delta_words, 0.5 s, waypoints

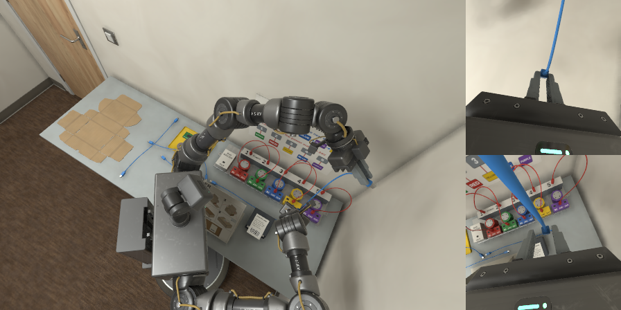R 338 1039 304, 36 82 44, 77 0 -64, 33. L 394 599 269, 64 57 -51, 62 0 78, 14. Base. Camera 1404, 6 88 48, 100 -6 0

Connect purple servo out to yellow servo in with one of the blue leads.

R right 0 close 33 L away 1 close 14 B500500501
